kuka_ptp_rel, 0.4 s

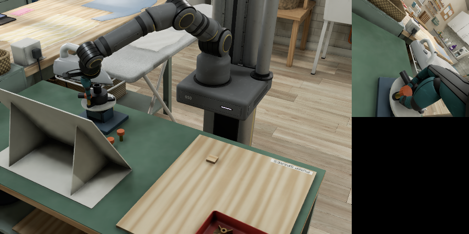R joints 6 47 -27 68 -16 79 111, 465 -280 134, 0 0 -100, -69 -73 0, 10, tips 12 23 104, 13 55 105, 6 37 53. Torso joints 576. Base. Camera 1377 570 811, -74 -41 -53, -49 87 1

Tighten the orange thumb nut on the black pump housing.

PTP_REL {A1 1.74, A2 3.38, A3 -0.36, A4 -5.91, A5 3.09, A6 5.89, A7 4.34}
GRIP(0.0)
